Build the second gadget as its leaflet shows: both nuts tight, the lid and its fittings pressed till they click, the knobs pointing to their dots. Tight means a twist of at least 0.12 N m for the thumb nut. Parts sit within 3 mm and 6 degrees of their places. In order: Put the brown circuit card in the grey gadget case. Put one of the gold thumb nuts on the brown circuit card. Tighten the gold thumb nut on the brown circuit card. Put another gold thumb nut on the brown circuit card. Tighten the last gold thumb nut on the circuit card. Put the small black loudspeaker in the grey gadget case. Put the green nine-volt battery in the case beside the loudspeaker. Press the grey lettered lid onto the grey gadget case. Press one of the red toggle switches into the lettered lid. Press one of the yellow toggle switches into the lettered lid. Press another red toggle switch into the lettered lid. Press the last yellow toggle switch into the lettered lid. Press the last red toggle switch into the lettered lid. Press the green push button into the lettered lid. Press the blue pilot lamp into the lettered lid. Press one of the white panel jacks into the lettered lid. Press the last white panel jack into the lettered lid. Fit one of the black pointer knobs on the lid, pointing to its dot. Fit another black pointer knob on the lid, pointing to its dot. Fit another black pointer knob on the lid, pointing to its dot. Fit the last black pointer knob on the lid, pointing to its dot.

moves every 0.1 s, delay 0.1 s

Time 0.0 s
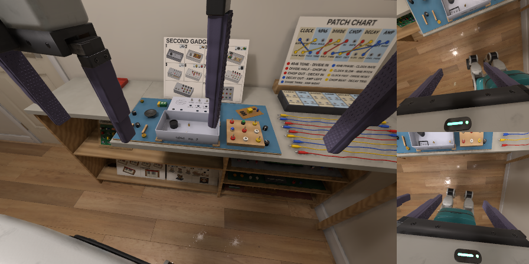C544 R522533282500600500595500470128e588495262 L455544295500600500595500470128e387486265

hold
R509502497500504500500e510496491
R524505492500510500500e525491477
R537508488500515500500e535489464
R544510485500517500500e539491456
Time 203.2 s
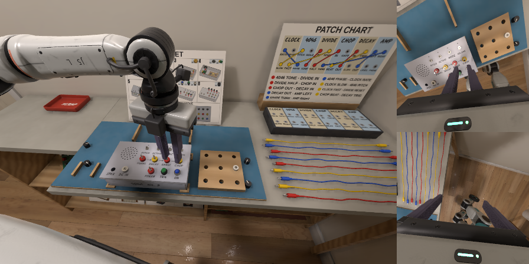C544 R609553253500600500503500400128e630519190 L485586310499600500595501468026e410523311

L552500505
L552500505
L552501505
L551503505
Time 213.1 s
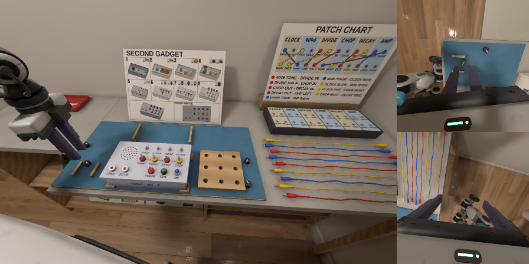C544 R609553253500600500503500400128e630519190 L406596321500600499483501599026e365537259

L498519501501495500500
L500509500
L500503500
hold
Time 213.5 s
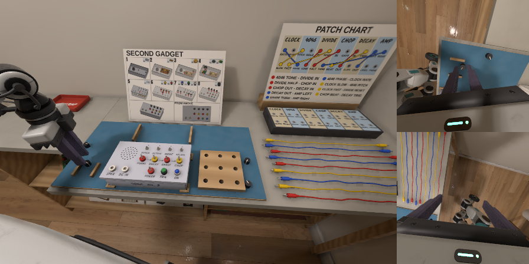C544 R609553253500600500503500400128e630519190 L405603321500600500475500597026e365537258

hold
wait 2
L500509500
L501517500500500501500
L500516499
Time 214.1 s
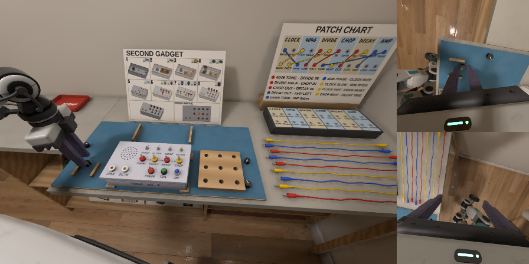C544 R609553253500600500503500400128e630519190 L405607321500600500476500597026e365537258

L500510500
L500505500
hold
hold
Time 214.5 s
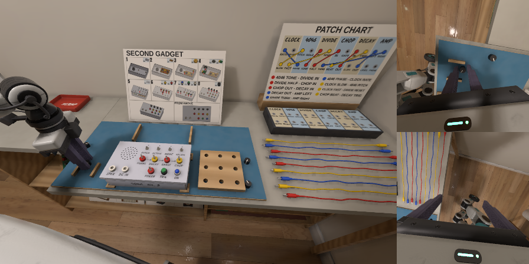C544 R609553253500600500503500400128e630519190 L405610321500600500476500597026e365537258

hold
L500499500500500500474
hold
L500500500
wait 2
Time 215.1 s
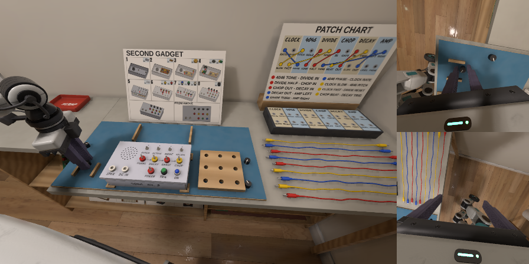C544 R609553253500600500503500400128e630519190 L405610321500600500476500597018e365537258

hold
L500497500
L500493500
L500483500
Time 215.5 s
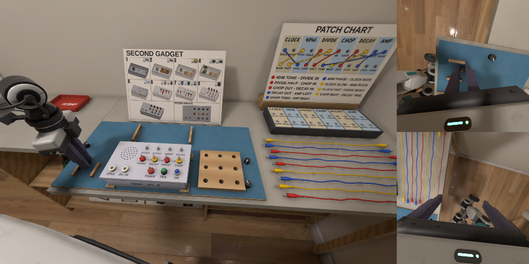C544 R609553253500600500503500400128e630519190 L405608321500600500476500597018e365537258

L501469500
L506459500500494500500
L514455501500484500500
L524461503499474500500
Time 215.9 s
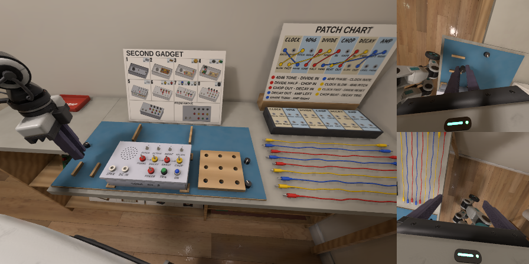C544 R609553253500600500503500400128e630519190 L408592321500600501464499593018e366536260

L533474504499464500500
L538486505499458500500
L540494505500457500500
L540498504500456499500e514492527
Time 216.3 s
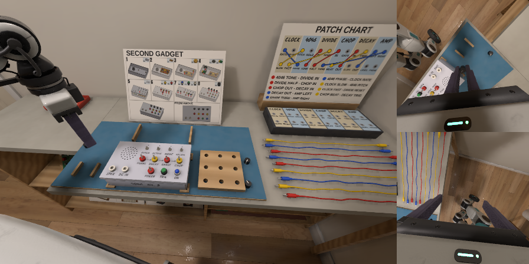C544 R609553253500600500503500400128e630519190 L424584323499600500418499557018e371534274

L539500504500456499500e516490527
L539500505501456500500e517492528
L539500505501456500500e520491528
L539500504500456499500e521492527
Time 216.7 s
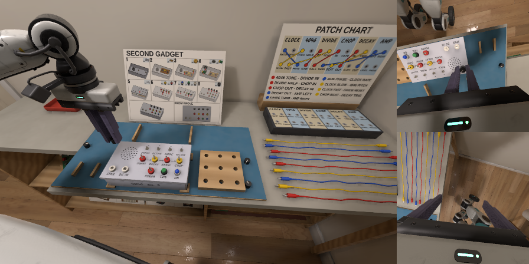C544 R609553253500600500503500400128e630519190 L441584325499600500400499494018e379530287

L539500504500456499500e523494527
L535506504500461499500e522494523
L527515504500469500500
L517517502500480500500
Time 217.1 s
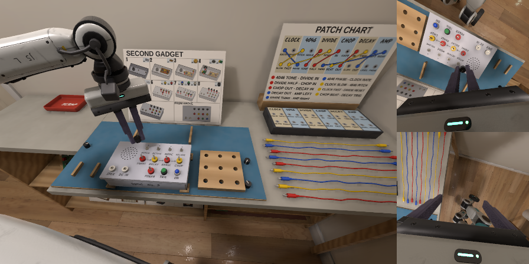C544 R609553253500600500503500400128e630519190 L456587327499600500420499441018e388528297

L507511500
L501504500501498499500
hold
hold
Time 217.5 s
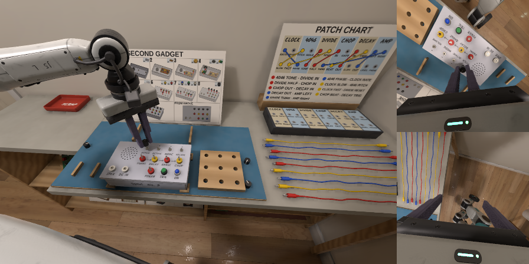C544 R609553253500600500503500400128e630519190 L458590327500600500425500434018e389529298

hold
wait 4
L500505500
L500508500
L500508500
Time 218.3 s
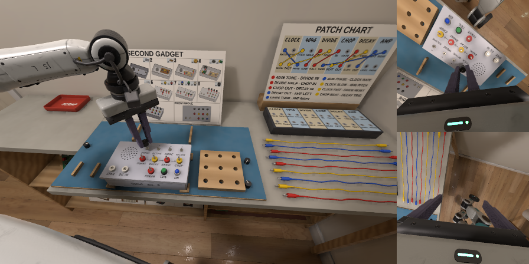C544 R609553253500600500503500400128e630519190 L458591327500600500424500435018e389529298

L500507500
L499506500
L500506500
L500507500
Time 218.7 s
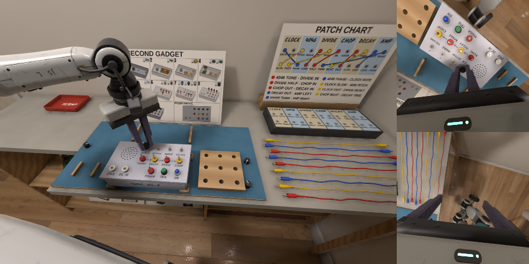C544 R609553253500600500503500400128e630519190 L458594327500600500424500435018e389530298

L500507500
L500507500
hold
hold
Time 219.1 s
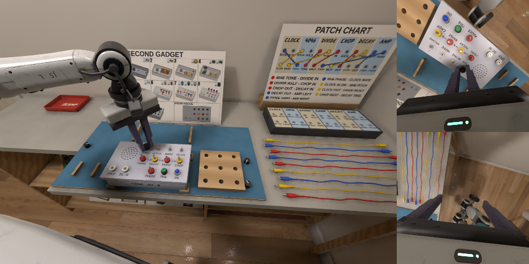C544 R609553253500600500503500400128e630519190 L458595328500600501424500435018e389530298

L500503500
L500499499
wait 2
L500499500
hold
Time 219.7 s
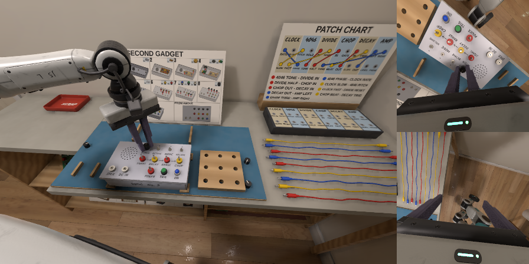C544 R609553253500600500503500400128e630519190 L458594327500600500424500435018e389530298

L500499500500500500515
L500499500500500500508
hold
hold
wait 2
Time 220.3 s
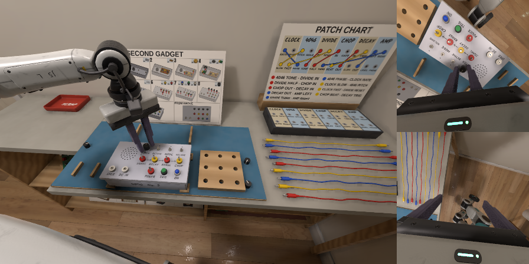C544 R609553253500600500503500400128e630519190 L458594327500600500424500435026e389530298

L500499500
L500495500
L499490500
L493479502500502500500
L483471504500504500500
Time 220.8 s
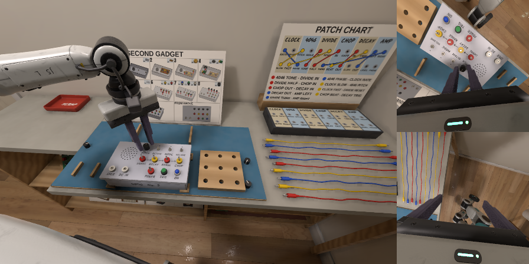C544 R609553253500600500503500400128e630519190 L458592327500600500424500435026e389530298

L468478507500507500500
L455490510500510500500
L448498512499511500500
L448500512500511501500
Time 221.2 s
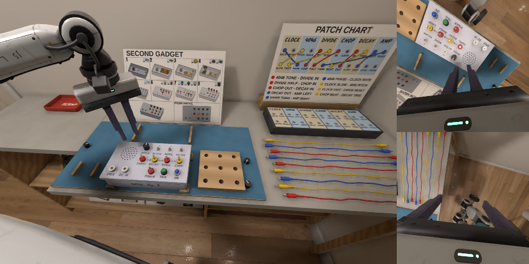C544 R609553253500600500503500400128e630519190 L442583331501600500417501445026e379530287

L448500512500511501500
L448500512500511501500
L448500512500511501500
L449502512501511501500
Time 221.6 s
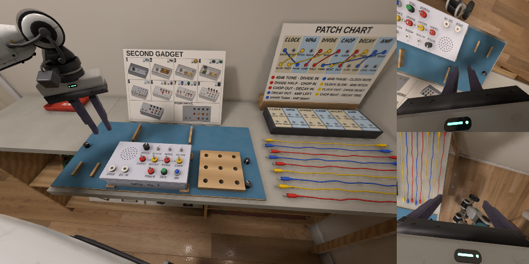C544 R609553253500600500503500400128e630519190 L421583335500600499410500457026e374532280

L453508511501510500500
L457515510500509500500
L467524508500507501500
L477532506501505501500
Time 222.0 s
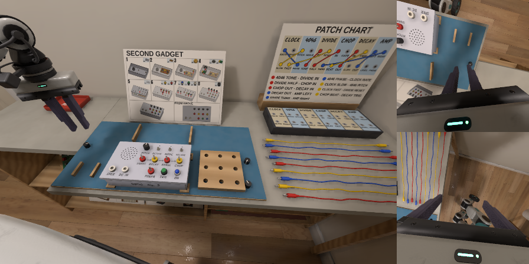C544 R609553253500600500503500400128e630519190 L398588341501600499404501473026e370535272

L488535503501503501500
L495532501
L499521500
L500509500
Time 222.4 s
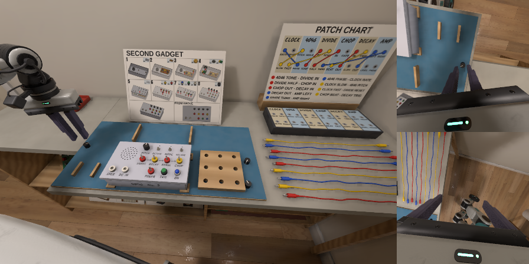C544 R609553253500600500503500400128e630519190 L394602342500600500403500477026e369536271

L500503500
hold
hold
hold
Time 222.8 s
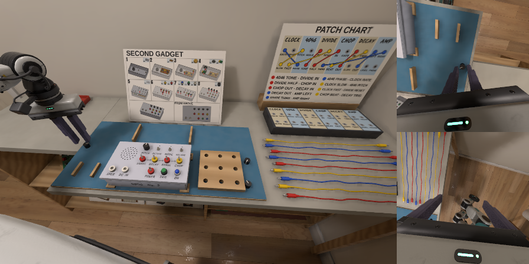C544 R609553253500600500503500400128e630519190 L394603342500600500403500476026e369536271

hold
L501508500
L501517500
L501516500
L500510500
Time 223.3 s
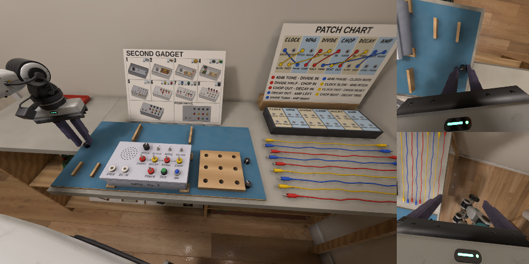C544 R609553253500600500503500400128e630519190 L394608342500600500403500476026e369537271

L500505500
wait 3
L500500500500500500474
hold
hold
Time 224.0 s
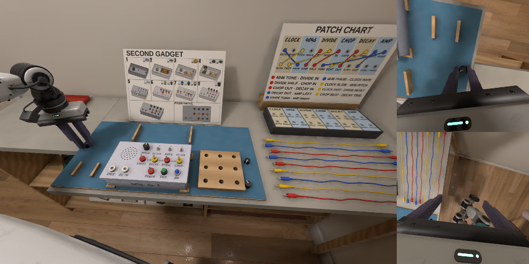C544 R609553253500600500503500400128e630519190 L394610342500600500403500476026e369537271

hold
hold
hold
L500497500
L500492500
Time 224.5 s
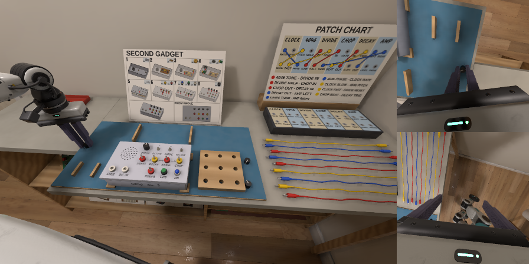C544 R609553253500600500503500400128e630519190 L394610342500600500403500476018e369537271

L500482500
L501470500
L505461499500499500500
L512457497499496500500
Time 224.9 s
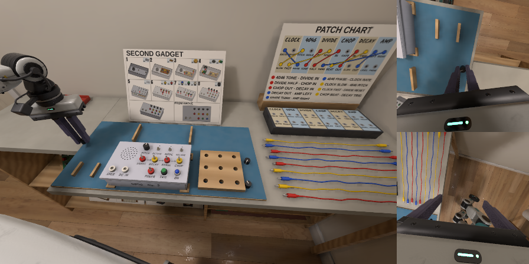C544 R609553253500600500503500400128e630519190 L394599342500600501403500476018e369536271

L523461495499491500500
L535471493499486500500
L544483491499483500500
L548493490500481500500
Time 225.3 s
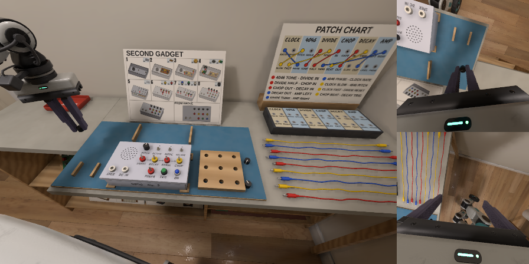C544 R609553253500600500503500400128e630519190 L406584339500600500408500461018e372534276

L549498490500480499500
L549500490499480499500
L549500490499480499500e514495521
L550501489500480499500e516493522
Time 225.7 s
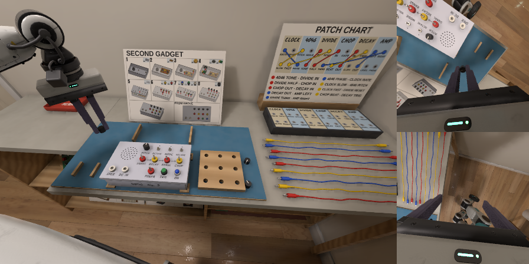C544 R609553253500600500503500400128e630519190 L425583335499600500421500438018e375534282

L550500489500480499500
L549500490500480500500
L549500490500480500500
L549500490500480499500
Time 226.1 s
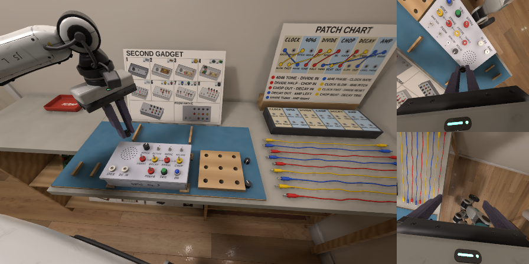C544 R609553253500600500503500400128e630519190 L450583330499600500447500415018e387531297

L543506491500483499500
L531515493499487499500
L518517496499492499500
L507511499
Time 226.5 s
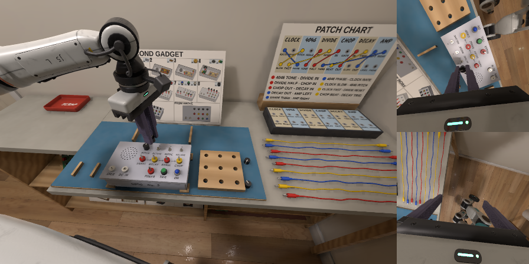C544 R609553253500600500503500400128e630519190 L466587327500600500467499405018e396531304

hold
L500501500
hold
hold
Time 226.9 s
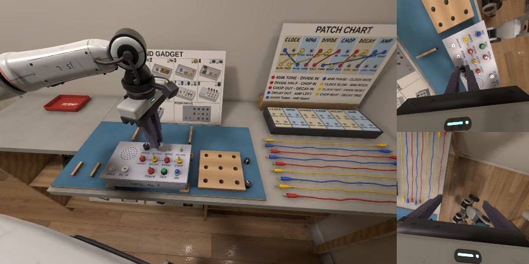C544 R609553253500600500503500400128e630519190 L467589326500600500469500405018e396532304

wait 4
L499504500e499498499
L499508500
L500508500501500500500
L500507500
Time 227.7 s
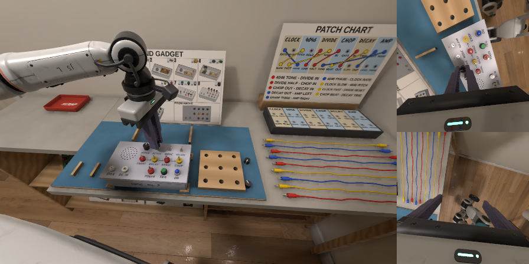C544 R609553253500600500503500400128e630519190 L467591327500600500468500405018e396532304

L499506500
L499506500
L500507500
L500507500
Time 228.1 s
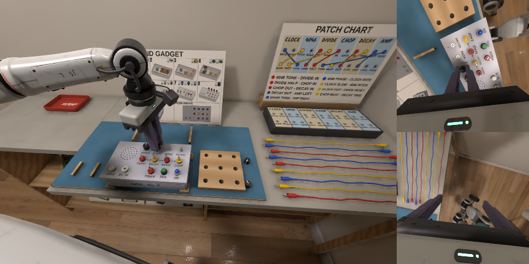C544 R609553253500600500503500400128e630519190 L467594327500600500468500405018e396533304

L500506500
hold
hold
L499502500
L499499500
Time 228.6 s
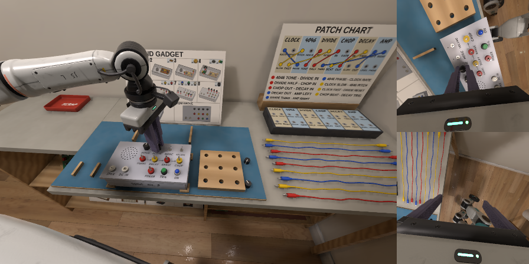C544 R609553253500600500503500400128e630519190 L467594327500600500468500405018e396533304

L499498500
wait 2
L500498500500500500515
L500498500500500500508
hold
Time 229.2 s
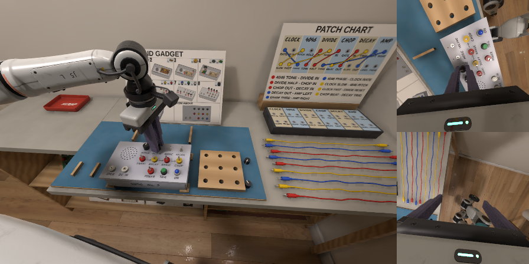C544 R609553253500600500503500400128e630519190 L467594326500600500468500405018e396533304

hold
hold
hold
L500498500
L500494500
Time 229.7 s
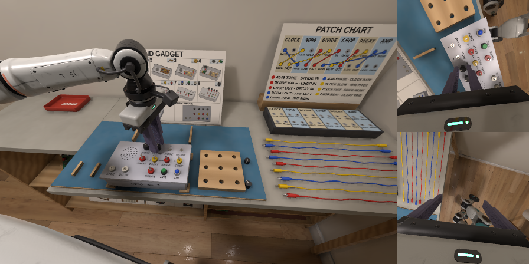C544 R609553253500600500503500400128e630519190 L467594326500600500468500405026e396533304

L505488498500505500500
L514482495500515500500
L525483492500527501500
L533492489500537501500
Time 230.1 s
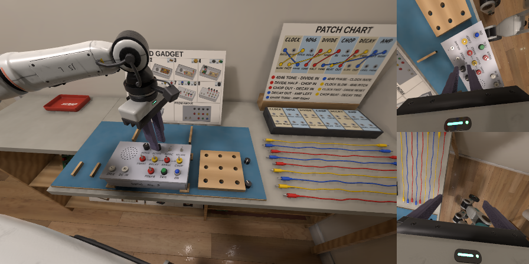C544 R609553253500600500503500400128e630519190 L471588325500600501454501411026e401530307

L538499487499541500500
L539501486499542499500e533497515
L539500486500543499500
L539500487501543499500
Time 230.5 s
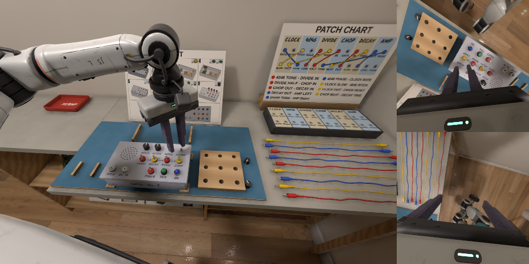C544 R609553253500600500503500400128e630519190 L486587320500600499414499448026e412530312

L538501487500543500500
L538500487500543500500
L539500487500542499500
L539500487500542499500
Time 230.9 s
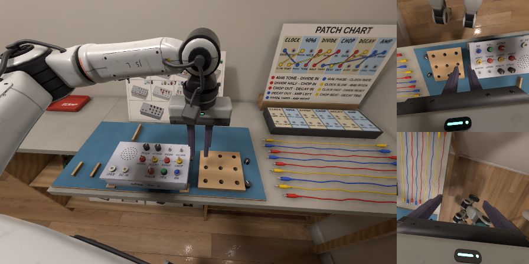C544 R609553253500600500503500400128e630519190 L505587313499600500402499520026e433530318

L539500487500543499500
L539500487500543499500
L539501487500543499500
L538504486500543499500
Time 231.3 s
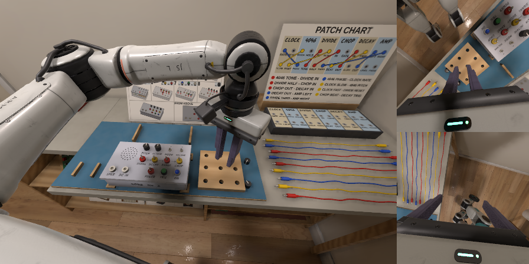C544 R609553253500600500503500400128e630519190 L522587308499600500435500576026e451530317

L535511487500539499500
L530522490500533499500
L522529493500524499500
L512532497501514499500
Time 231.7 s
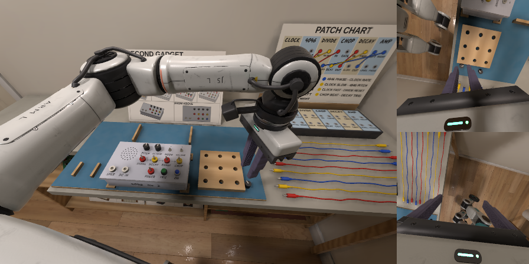C544 R609553253500600500503500400128e630519190 L537594303499600500484500599026e464535315

L504526499
L501514499500501499500
L500505500
L500502500500500500500
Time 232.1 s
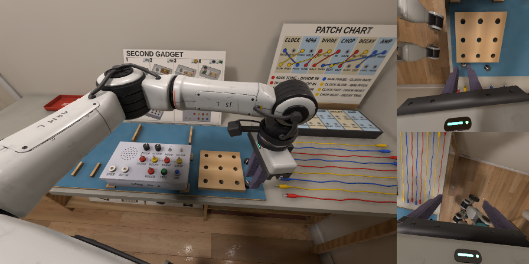C544 R609553253500600500503500400128e630519190 L539603302500600500493500600026e465538315

L500500500
hold
hold
hold
L501503501
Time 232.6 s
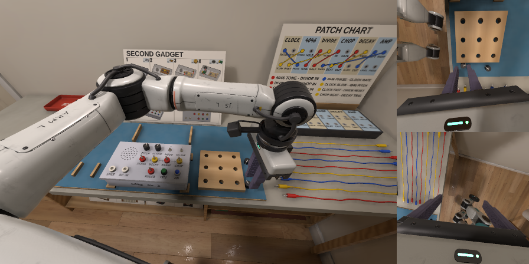C544 R609553253500600500503500400128e630519190 L539603302500600500493500600026e465538315

L502507502
L501511502
L500513501
L500512500
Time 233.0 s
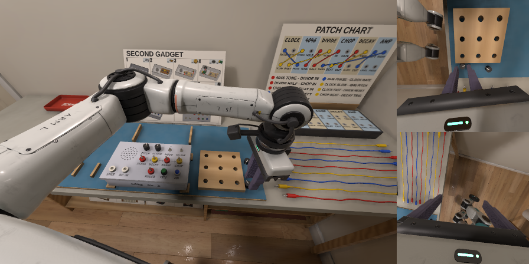C544 R609553253500600500503500400128e630519190 L539607303500600500493500600026e465540314

L500509500
hold
L500501500
hold
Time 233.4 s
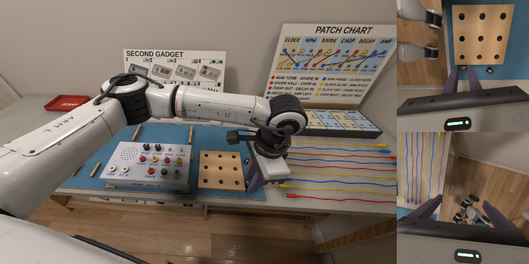C544 R609553253500600500503500400128e630519190 L539610303500600500493500600026e465542314

hold
L500500500500500500474
hold
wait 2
L500497500
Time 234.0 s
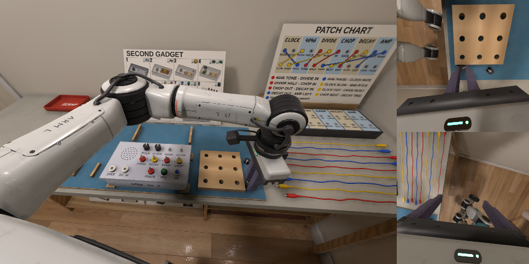C544 R609553253500600500503500400128e630519190 L539610303500600500493500600017e465542314

L500493500
L500483500
L500469500
L495459502500501500500
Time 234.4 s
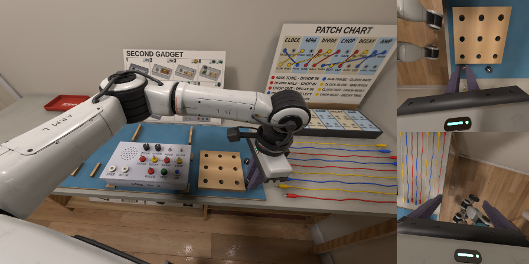C544 R609553253500600500503500400128e630519190 L539604303500600500493500600017e465538314

L487456505500503500500
L477461509499505500500
L465472513499507501500
L457484516500509501500
